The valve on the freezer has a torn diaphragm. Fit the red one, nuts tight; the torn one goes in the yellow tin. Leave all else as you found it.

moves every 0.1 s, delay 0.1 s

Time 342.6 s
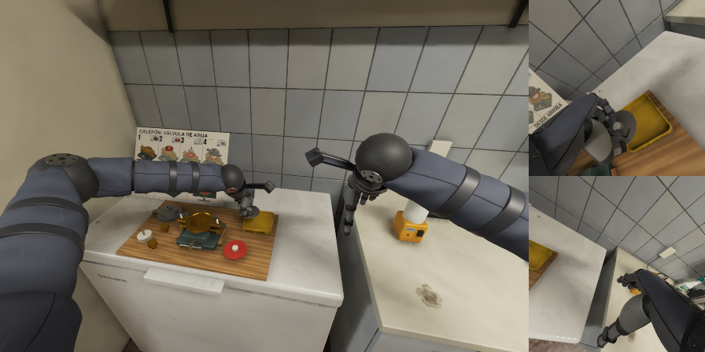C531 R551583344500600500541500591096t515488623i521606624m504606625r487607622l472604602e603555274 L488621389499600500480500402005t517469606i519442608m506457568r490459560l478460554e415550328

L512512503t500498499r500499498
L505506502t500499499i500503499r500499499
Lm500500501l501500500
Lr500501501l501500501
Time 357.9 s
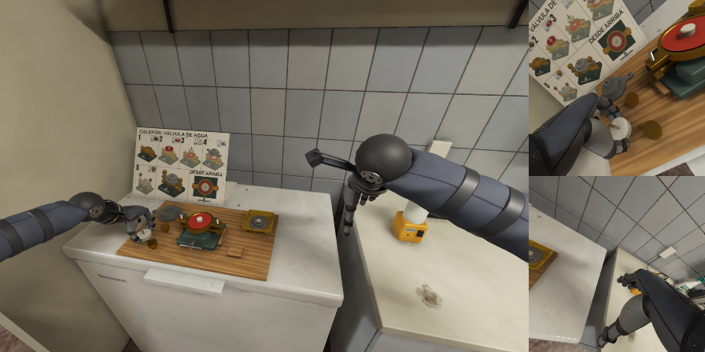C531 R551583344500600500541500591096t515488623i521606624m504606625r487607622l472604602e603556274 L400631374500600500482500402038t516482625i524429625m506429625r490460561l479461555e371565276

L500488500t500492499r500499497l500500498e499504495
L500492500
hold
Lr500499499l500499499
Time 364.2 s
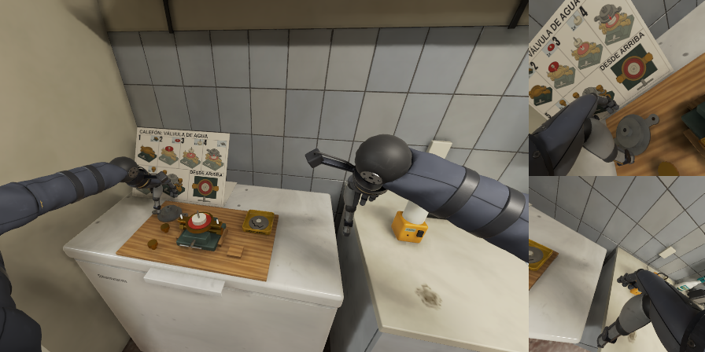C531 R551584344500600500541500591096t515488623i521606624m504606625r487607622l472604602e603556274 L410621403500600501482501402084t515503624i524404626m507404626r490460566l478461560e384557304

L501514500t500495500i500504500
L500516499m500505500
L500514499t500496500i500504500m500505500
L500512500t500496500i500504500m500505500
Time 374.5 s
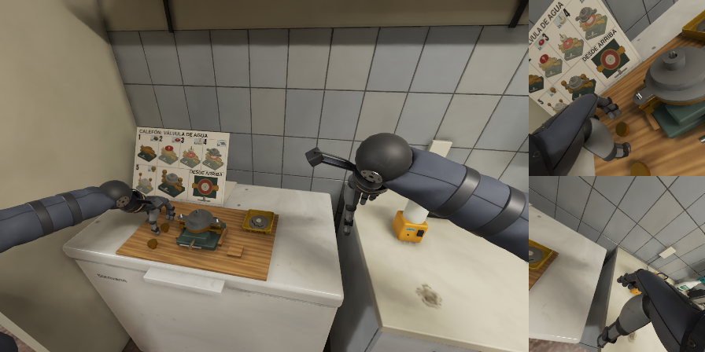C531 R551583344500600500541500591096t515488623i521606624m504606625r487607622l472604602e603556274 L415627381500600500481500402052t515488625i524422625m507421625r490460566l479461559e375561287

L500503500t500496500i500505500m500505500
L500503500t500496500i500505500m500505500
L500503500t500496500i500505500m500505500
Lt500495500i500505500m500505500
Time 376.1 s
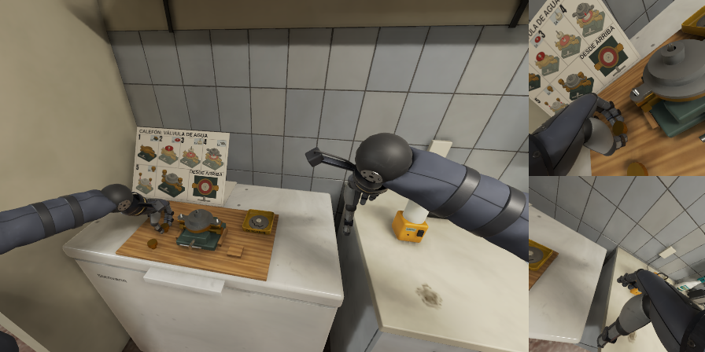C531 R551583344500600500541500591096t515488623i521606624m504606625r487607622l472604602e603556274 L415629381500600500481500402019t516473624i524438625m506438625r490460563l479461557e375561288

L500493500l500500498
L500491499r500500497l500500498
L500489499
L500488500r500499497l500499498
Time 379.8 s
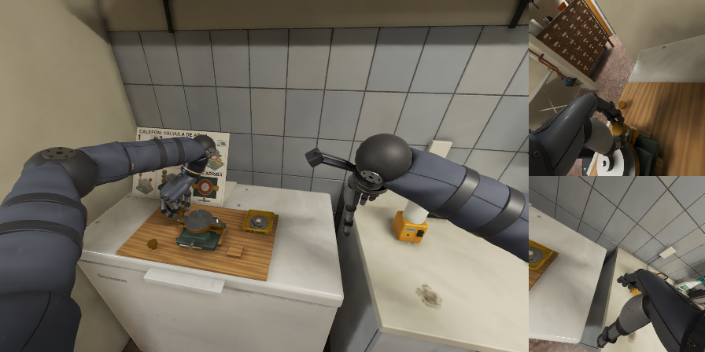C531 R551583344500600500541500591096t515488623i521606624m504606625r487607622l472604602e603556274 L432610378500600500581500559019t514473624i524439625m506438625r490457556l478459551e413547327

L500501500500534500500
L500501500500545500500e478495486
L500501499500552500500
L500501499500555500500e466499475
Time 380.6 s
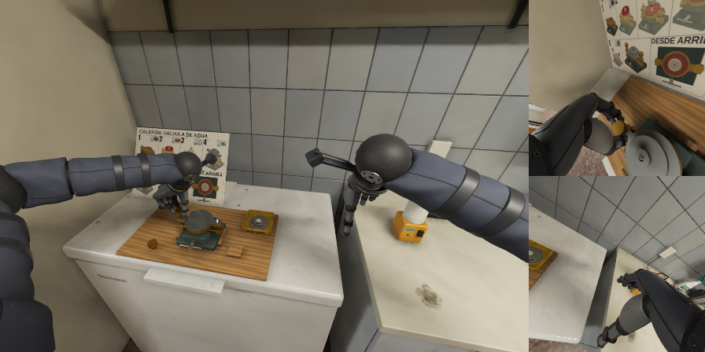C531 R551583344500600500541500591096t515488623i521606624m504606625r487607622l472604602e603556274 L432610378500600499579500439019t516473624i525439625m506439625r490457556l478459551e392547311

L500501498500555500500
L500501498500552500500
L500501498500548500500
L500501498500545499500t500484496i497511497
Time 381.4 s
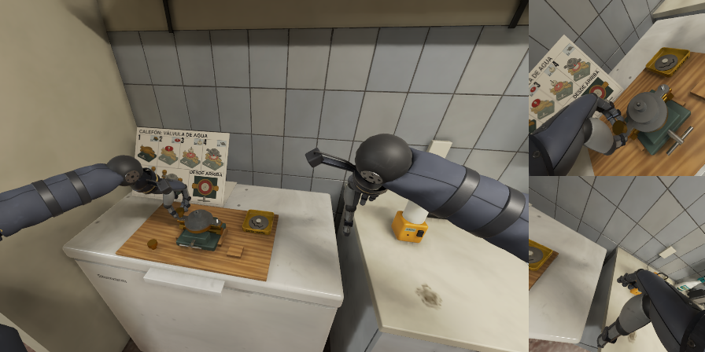C531 R551583344500600500541500591096t515488623i521606624m504606625r487607622l472604602e603556273 L433610378500600500449500414019t516472624i524438626m506438625r490457556l478459551e376560291

L498502498499542500500
L498501498499543500500
L498502498499548500500
L498502499499553500500
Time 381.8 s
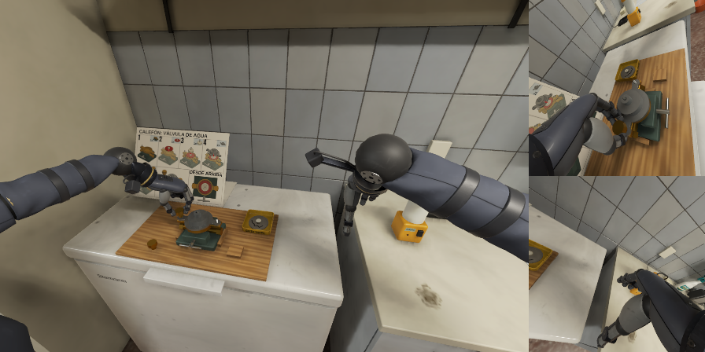C531 R551583344500600500541500591096t515488623i521606624m504606625r487607622l472604602e603556274 L433610378499600500409499459019t516472624i524438626m506438625r490457556l478459551e380556298

L498502499499556500500e538489544
L498501499500556500500
L498501499500549500500
L498501499499539500500
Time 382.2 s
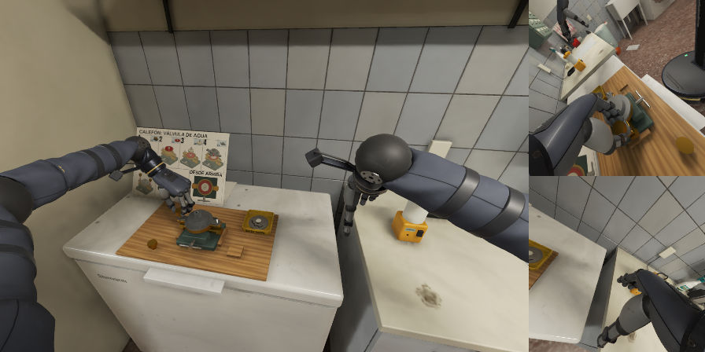C531 R551583344500600500541500591096t515488623i521606624m504606625r487607622l472604602e603556274 L433610378500600501407499537019t515472624i523438626m506438625r490457556l478459551e395552315

L498501499499524500500e523497518
L499501499499510501500
hold
Lt500483495m500509497
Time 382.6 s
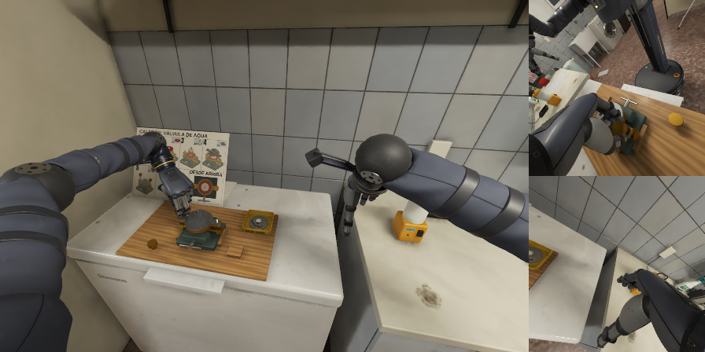C531 R551583344500600500541500591096t515488623i521606624m504606625r487607622l472604602e603556274 L433610378500600500428500569019t515473625i523438626m506438625r490457556l478459551e404551323

L498501500t500484495i499509497m500508497
Lt500493499i500504499m500504499
L499500500t501501500i500499500m500500499
L499499500500493500500t501502500i499498500m500499500
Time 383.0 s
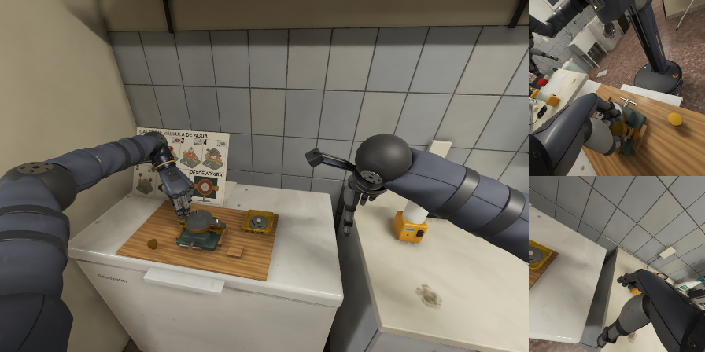C531 R551583344500600500541500591096t515488623i521606624m504606625r487607622l472604602e603556274 L433610378500600500428500570019t514473625i524439626m506438626r490457556l478459551e405551323

L498497500500484500500t501503500i499497500m500497500
L499496500500470500500t501504500i499496500m500497500
L500497500501458500500t500502500i500494499m500496499r500501502l500501502
L500498500501450499500t501500500m500496499r500502506l500502505
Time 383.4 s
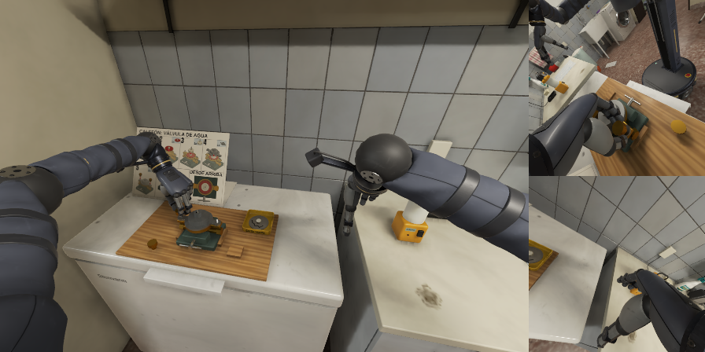C531 R551583344500600500541500591096t515488623i521606624m504606625r487607622l472604602e603556273 L432609378499600500414499550027t515476625i523435626m506434626r490457556l478459551e399552318

L500499499500445499500t500499500i501498500m500498500r500501504l500501504
L500499499500446499500t500499500r500503504
L501499500501450499500t500499500r500502504l501500502
L502499500501453500500
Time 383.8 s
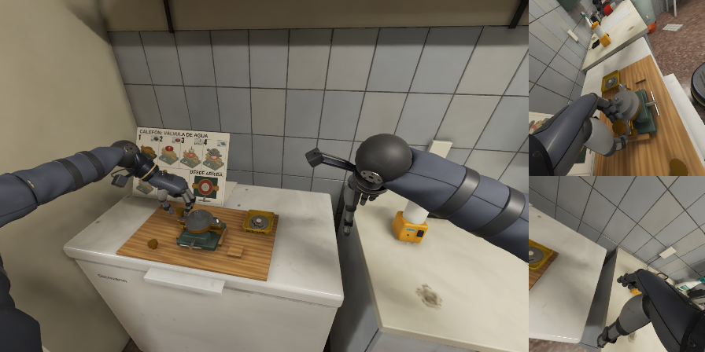C531 R551583344500600500541500591096t515488623i521606624m504606625r487607622l472604602e603556274 L432609378499600499403499476031t515476625i524431626m506430625r490459561l478460555e383555302

L502499500500456500500
L501499500500458499500r500500502l500500502
L500500500500458499500
L500500500501458500500r500499501l500500502
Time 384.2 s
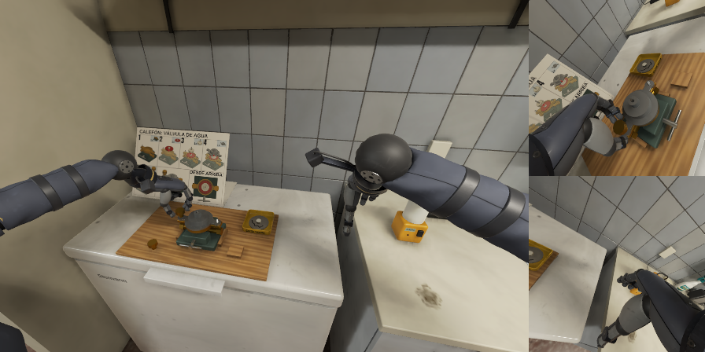C531 R551583344500600500541500591096t515488623i521606624m504606625r487607622l472604602e603556274 L433609378500600499438499422030t515476625i524431626m506431626r490461564l479460557e377559292

L500500500501458500500r500499501
L500499501500455500500
Re500500499 L500499501500452500500e513489523
L501500501500449500500
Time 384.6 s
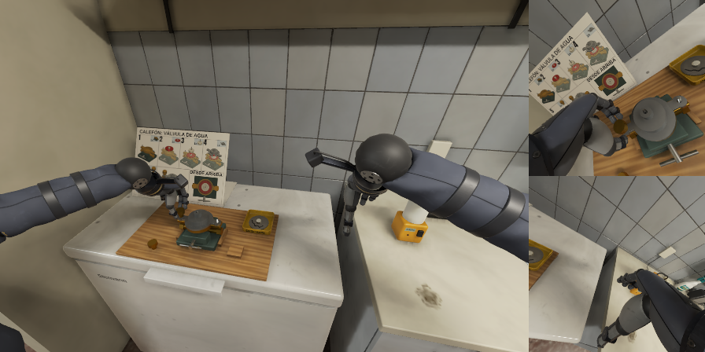C531 R551583344500600500541500591096t515488623i521606624m504606625r487607622l472604602e603556274 L433609378500600500497500400030t515476625i524431626m506431626r490460566l478460559e377559293

L501500501500446500500e527480537
L500501501499444501500
L499498501499443501500
L500500499499443501500e539485537
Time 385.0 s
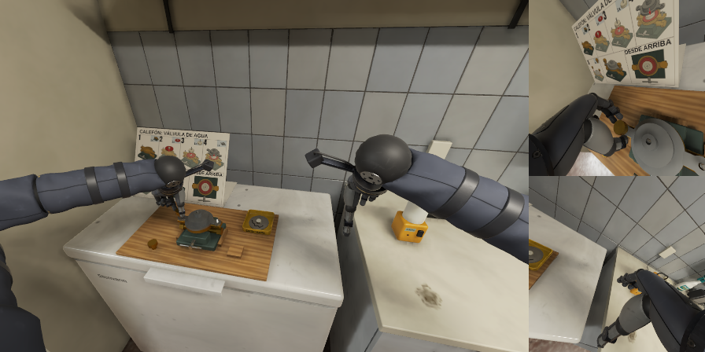C531 R551583344500600500541500591096t515488623i521606624m504606625r487607622l472604602e603556274 L433609378501600501568500427030t515476625i524431626m506431626r490460566l479460559e388551308

L500500499499443501500
L500500500499444500500
L500501500499444500500e535499524
L500500500499450500500e530495518
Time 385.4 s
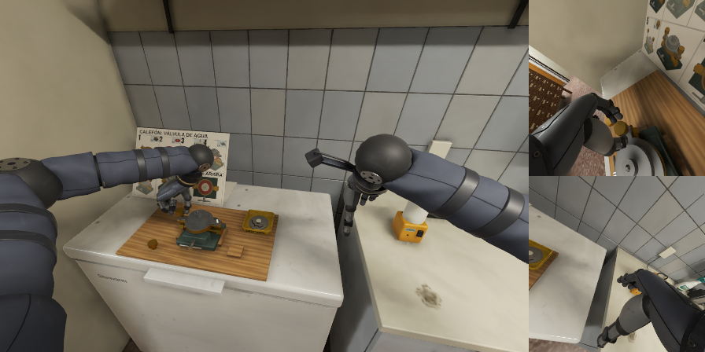C531 R551583344500600500541500591096t515488623i521606624m504606625r487607622l472604602e603556274 L432609378500600501599500512030t515476625i524431626m506431626r490460566l479460559e407548324

L501499500500461500500
L500499499500475500500
hold
L500500500500498500500
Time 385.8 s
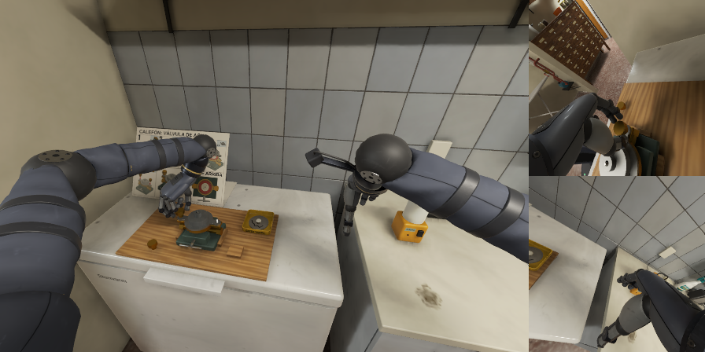C531 R551583344500600500541500591096t515488623i521606624m504606625r487607622l472604602e603556274 L433609378500600500582500557030t515476625i524431626m506431626r490460566l479460559e412548327

hold
Lt500498500i500502500m500501500
L500501500t500494500i500506500m500506500
L500502500
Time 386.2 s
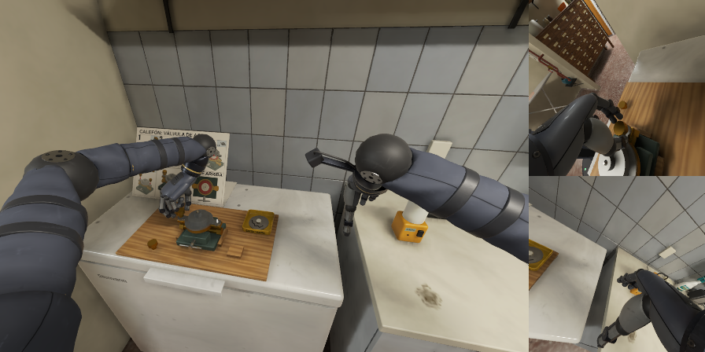C531 R551583344500600500541500591096t515488623i521606624m504606625r487607622l472604602e603556274 L433609378500600500581500559029t515475625i524431626m506431626r490460566l479460559e413548327

L500502500t500497500i500506500m500506500
Lt500500499i500502500m500506500
Lt500493498i499503499m500503499
L500501501t501486496i499506498m499505497r500500497l500500498
L500501501500506500500t502479494i498508497m499507496
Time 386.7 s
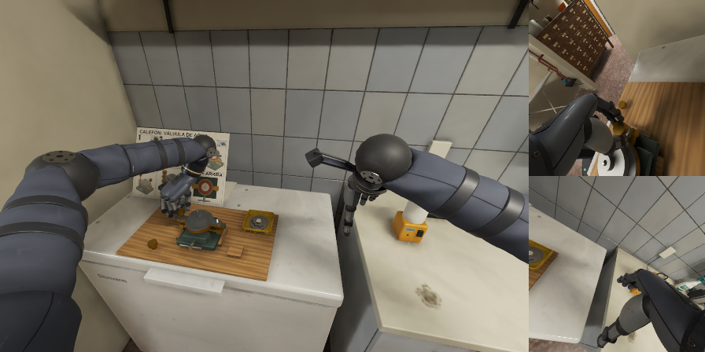C531 R551583344500600500541500591096t515488623i521606624m504606625r487607622l472604602e603556274 L433610378500600500581500559021t515473625i524437626m507437626r490460566l479460559e413548327

L500501500500515500500t502483496i499507498m500506497r500500497l501500497e494496496
L499500500500528500500i499508497m500507497r500500497
L499500500500541500500t502483495i499509497r500500497l501499498
L499501500500549500500m500508497r500500497l500499498e473495482
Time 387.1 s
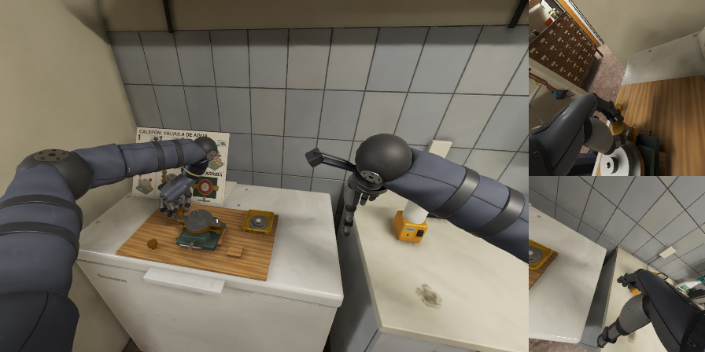C531 R551583344500600500541500591096t515488623i521606624m504606625r487607622l472604602e603556274 L433610378500600500592500539019t515471624i524437625m506437625r490460562l479460556e410547326

L499501500500554500500t501482495r500500497l500500498
L500500500500556500500l500500498
L500501500500556500500r500499497l500499498e462509468
L500501500500556500500
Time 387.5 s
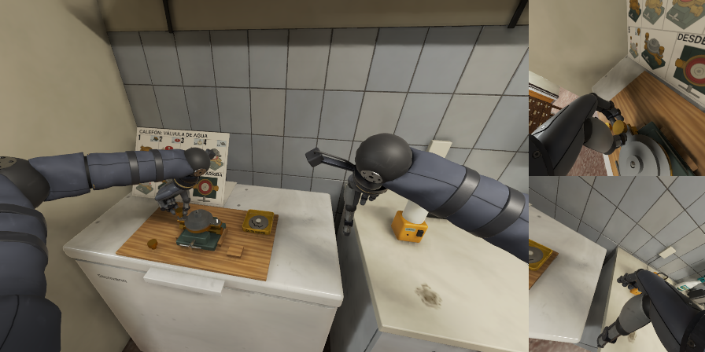C531 R551583344500600500541500591096t515488623i521606624m504606625r487607622l472604602e603556274 L433610379500600500593500463019t515471624i524437625m506437625r490460559l479460554e397547316

L500501500500556500500
L500501500500554500500r499499499l500499499
L500501500500552499500
L500501500500550499500
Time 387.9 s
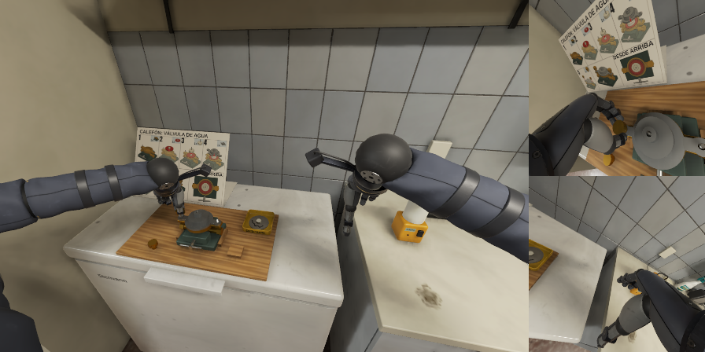C531 R551583344500600500541500591096t515488623i521606624m504606625r487607622l472604602e603556274 L433610379500600500535500406019t515471624i524437625m507437625r490459557l478458552e382554301

L500500500500546500500r500498499l500500499
L500501500500543500500
L500501500500541500500
L500501500500540500500
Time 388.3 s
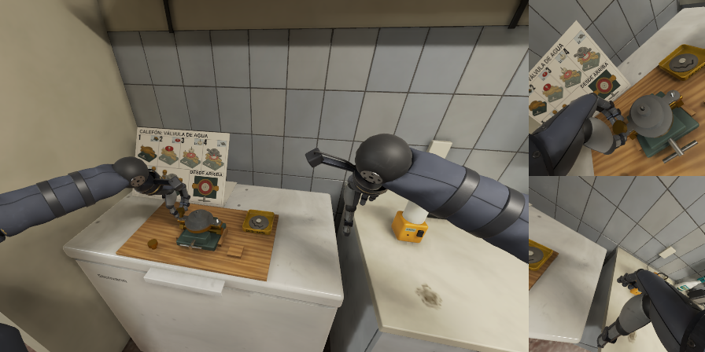C531 R551583344500600500541500591096t515488623i521606624m504606625r487607622l472604602e603556274 L433610378500600499467499406019t515471624i524437625m506437625r490457556l478458551e377559292

L500501500500541500500
L499501500500542500500
L499500500500543500500
L500500500500546499500
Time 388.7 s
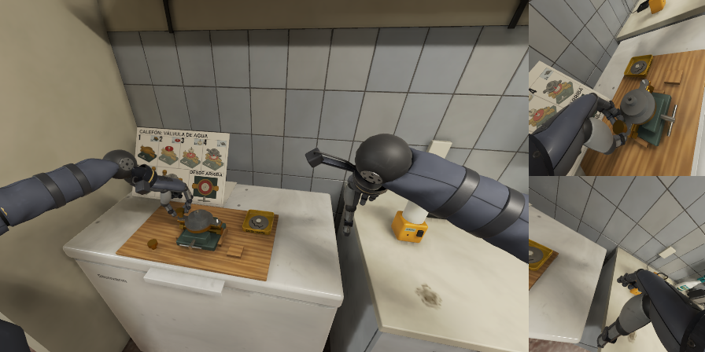C531 R551583344500600500541500591096t515488623i521606624m504606625r487607622l472604602e603556274 L433610379499600499419499441019t515471624i524437625m507437625r490457556l478458551e378558295

L500501500500551499500
L500501500500555500500
L500500500500557500500e542492543
L500501499500553500500
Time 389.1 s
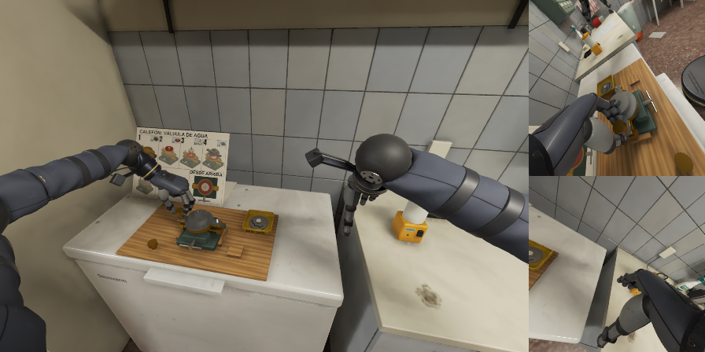C531 R551583344500600500541500591096t515488623i521606624m504606625r487607622l472604602e603556274 L433610379500600500401500510019t515470624i524436625m507436625r490457556l478458551e389554310

L500500499500543500500
L500500499500530501500
L500500499500515501500
hold
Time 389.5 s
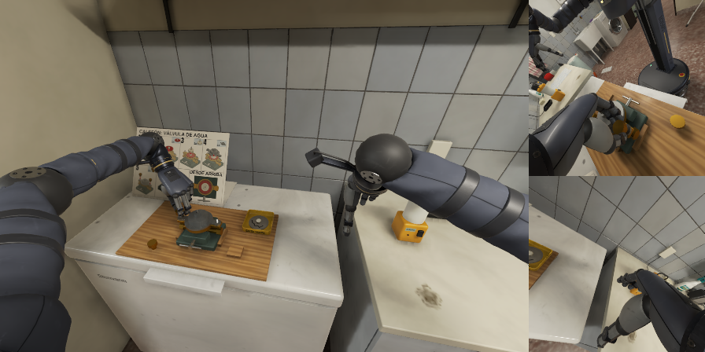C531 R551583344500600500541500591096t515488623i521606624m504606625r487607622l472604602e603556274 L433610378501600500426500567019t515471624i524436625m507436625r490457556l478458551e404553322

hold
Lt501486496i498508498m499507497
L500499499500499500500t500494499i499503499m500503499
L500498500500491500500t500501500i500499500m500499500e494496496
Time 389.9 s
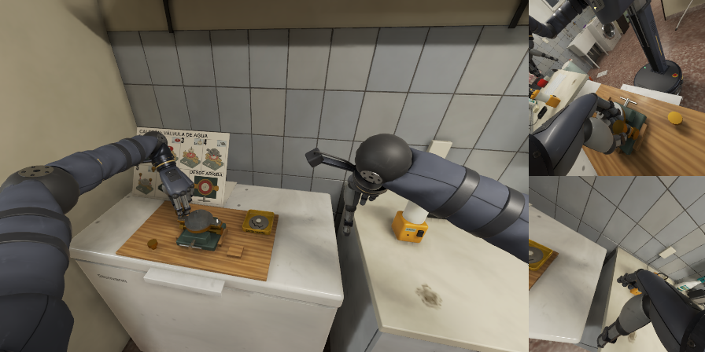C531 R551583344500600500541500591096t515488623i521606624m504606625r487607622l472604602e603556274 L433610378500600500429500570019t515471624i524436625m506436625r490457556l478458551e405553323

L500497500500480500500t500502500i501498500m501498500
L500497500500467500500t500503500i500497500m500497500
L499498499500455500500t501503500i500496500m500496500
L499499499500448500500i500497500
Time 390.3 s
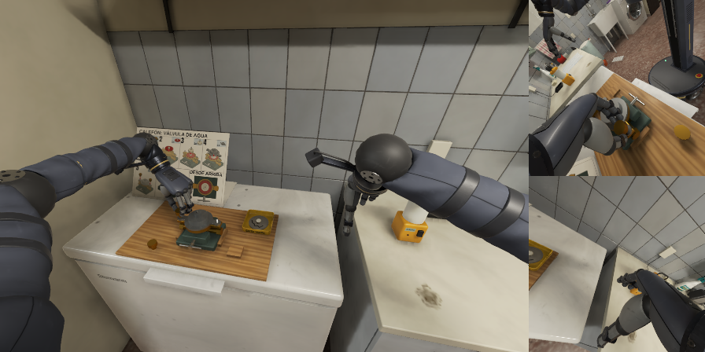C531 R551583344500600500541500591096t515488623i521606624m504606625r487607622l472604602e603556274 L433609379500600500408500540025t515474625i524434625m507433625r490457556l478458551e398553318

L500499499500445500500r500502504l501502503
L501499500501448500500r500501503l500501503
L501499500501451499500i499500500r500502507l501502506
L501500500501454499500r500500504l500501504
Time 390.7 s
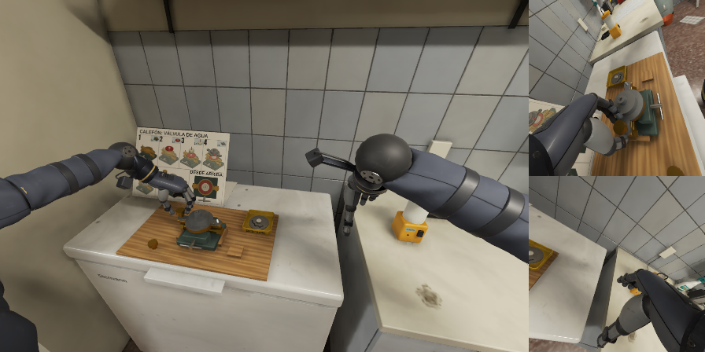C531 R551583344500600500541500591096t515488623i521606624m504606625r487607622l472604602e603556274 L433609379499600500407499464029t516476625i524431626m507431626r490458559l478459553e383556302

L500500499500457500500t499500500r500501503
L500499499500459500500r500500502l500500502
L501499500500459500500r500500502
L501500501500459500500r500500502l501500502
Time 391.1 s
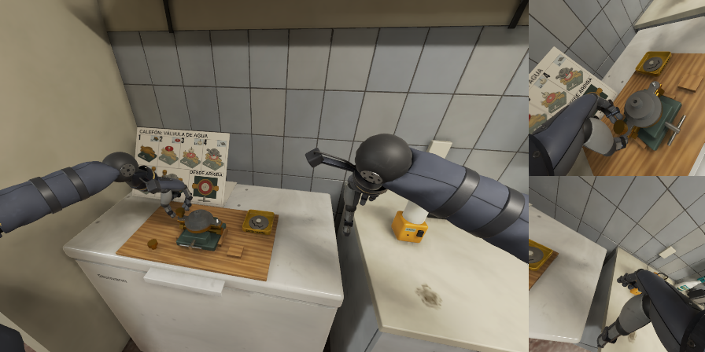C531 R551583344500600500541500591096t515488623i521606624m504606625r487607622l472604602e603556274 L433609378500600500447500415030t515476625i523431626m507431626r490459563l478460558e377559292

L500500501500458500500r500500502
L500500501500455500500
L500500500500451500500r500501501
L500500500500448500500
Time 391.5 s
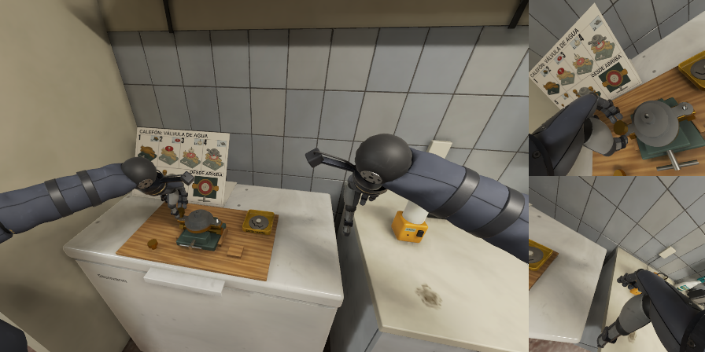C531 R551583344500600500541500591096t515488623i521606624m504606625r487607622l472604602e603556274 L433609378500600499508499400030t515476625i523431626m507431626r490459565l479460559e378559294

L500500501500445501500
L500500501499443501500e534477541
L500500500499443501500
L499497501500443501500e539483536
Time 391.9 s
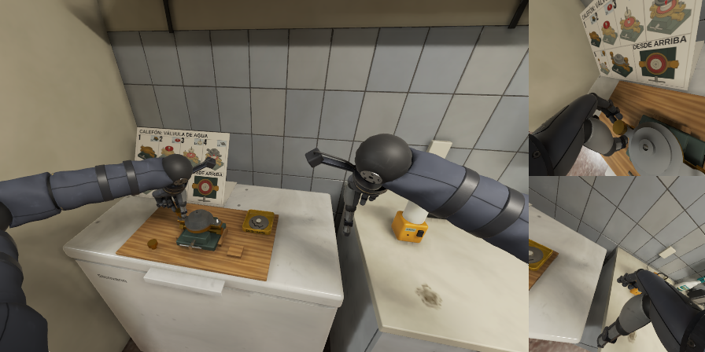C531 R551583344500600500541500591096t515488623i521606624m504606625r487607622l472604602e603556274 L433609378501600500578499437030t515476625i523431626m507431626r490460566l479460559e388553309

L500501499499443501500
L500500499499443500500e537497528
L501501499499444500500e535495523
L501500500499452500500e530491517
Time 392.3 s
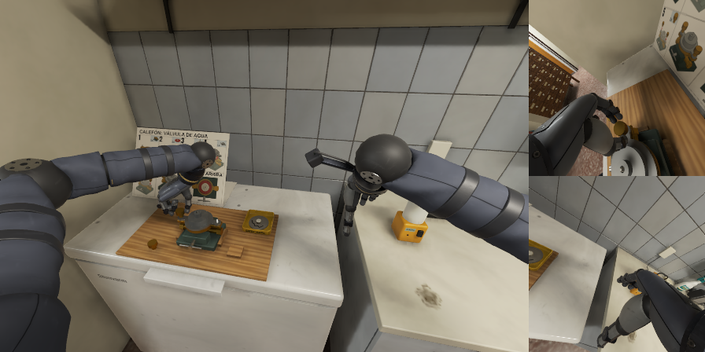C531 R551583344500600500541500591096t515488623i521606624m504606625r487607622l472604602e603556274 L433609378501600501599499517030t515476625i523431626m507431626r490460566l479460559e404549322

L500500500499463500500e522492511
L500499500500478500500
hold
hold
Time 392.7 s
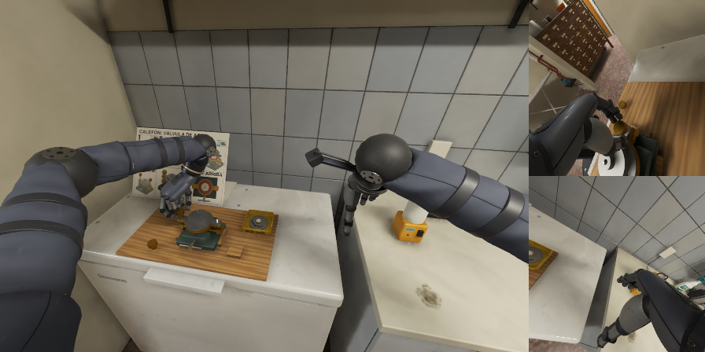C531 R551583344500600500541500591096t515488623i521606624m504606625r487607622l472604602e603556274 L433609378500600500581500559030t515476625i523431626m507431626r490460566l479460559e414546327

hold
L499501500t500496500i500503500m500503500
L499503500t500494500i500505500m500506500
L499502499t500494500i500505500
Lt500499500i500506500m500506500
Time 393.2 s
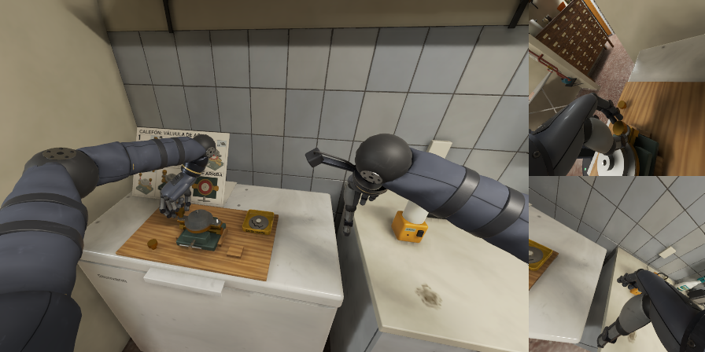C531 R551583344500600500541500591096t515488623i521606624m504606625r487607622l472604602e603556274 L433610379500600500581500559025t515473625i523434626m507433626r490460566l479460559e413547327

Li500506499m500501499
L499500500500501500500t501493498i500502499m500503498
L500500500500509500500t501485496i499503498m500505497r500500498l500500499
L500500500500520501500t501482495i499504498m499506498r500500497l500500497
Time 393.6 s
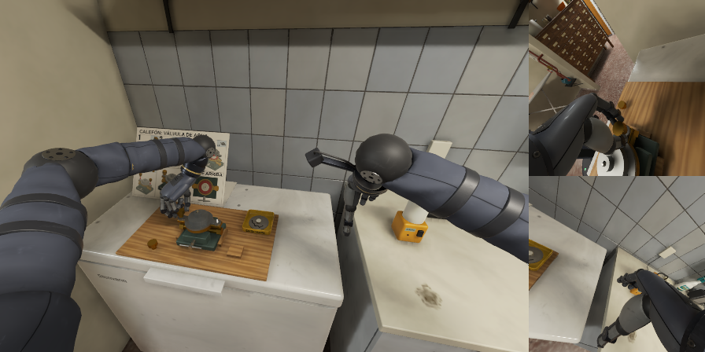C531 R551583344500600500541500591096t515488623i521606624m504606625r487607622l472604602e603556274 L432610378500600500581500558022t515474625i524438625m507436625r490460566l479460559e413547327

L499500500500534501500t501484496
L499500499500545500500r500500497e477493485
L499500499500552499500t501484496i499506499m500507498r500500497l501499498
L499500499500555500500t500482495l501499498
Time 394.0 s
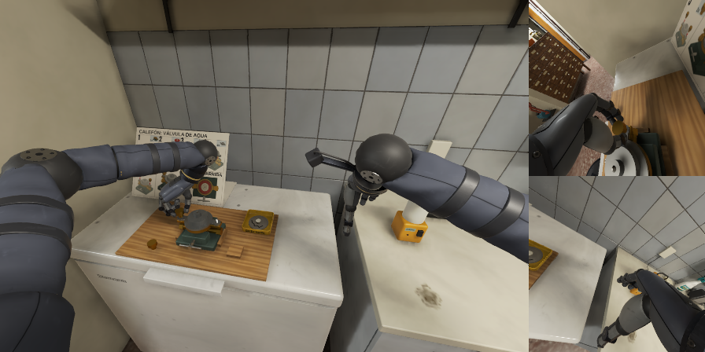C531 R551583344500600500541500591096t515488623i521606624m504606625r487607622l472604602e603556274 L432610378500600500599500516020t516472625i523437625m506437625r490460563l479460556e407545323

L499500499500556500500t500481494i499508498m500508497r500500497l501499498
L499501499500556500500t499480494l500500498
L499501499500556500500r500499497l500500498
L498500499500556500500t499481494l500500498
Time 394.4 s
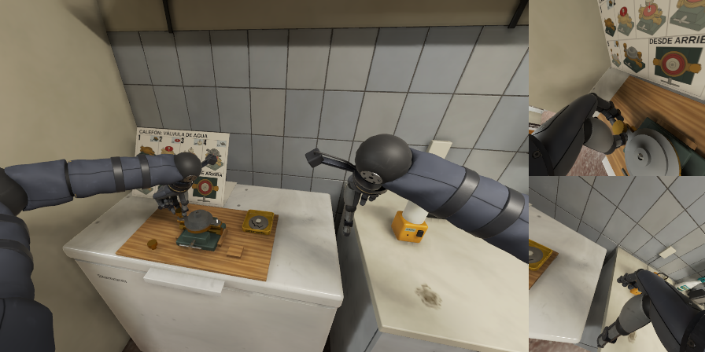C531 R551584344500600500541500591096t515488623i521606624m504606625r487607622l472604602e603556274 L433610378500600500578500438019t516471625i524437625m506437625r490460559l479459554e391549311

L498500499500555499500
L498500499500553499500r500499499l500499499
L498500500501549499500
L498500500501544499500
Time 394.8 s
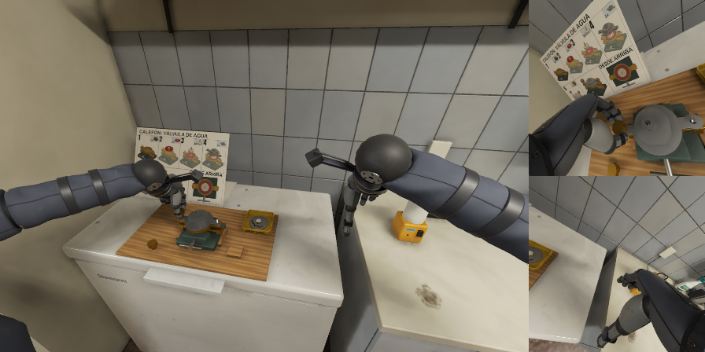C531 R551583344500600500541500591096t515488623i521606624m504606625r487607622l472604602e603556274 L433610378500600499509499400019t516471625i524437625m506437625r490459557l479459552e379557296

L498500500500542500500t498482494r499499499
L498500500500541500500
L498500500500540499500
L498500501500540499500
